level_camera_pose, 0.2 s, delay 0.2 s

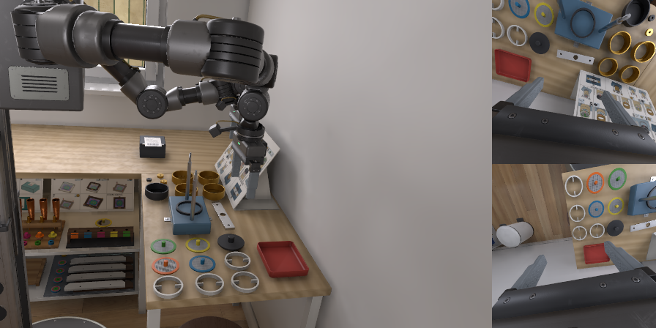R 48 449 937, -1 100 0, -33 0 95, 110. L 32 489 1344, -1 100 0, -33 0 95, 110. Base. Camera 1556, 5 39 92, 99 -13 0
R512612484499600500467500595110 L508622586499600500467500595110 B500500500

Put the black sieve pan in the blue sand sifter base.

R511612484500600500467500595110 L507622586500600500467500595110 B499500500
